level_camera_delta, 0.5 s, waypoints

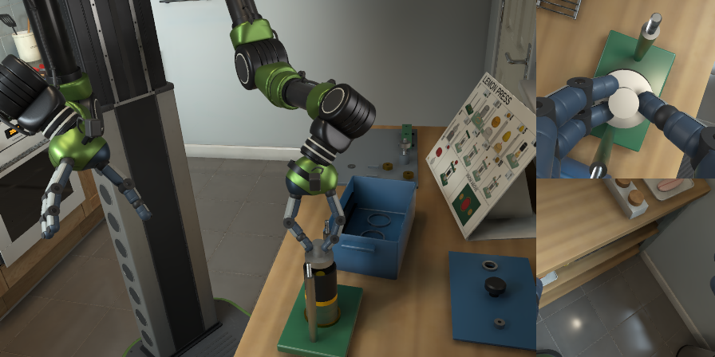R -287 374 621, 29 71 -64, -68 -32 -66, 126, tips 0 -75 146, 12 74 147, -12 74 147. L 39 517 715, 1 91 -41, -100 4 6, 14, tips 0 16 145, 12 -14 146, -12 -15 147. Base. Camera 707, -4 47 88, 100 9 0

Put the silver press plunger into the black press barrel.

R500500500500500500500i500500500m500500500 L499514501500500500487t500493497i500506498m500508497 B500500500
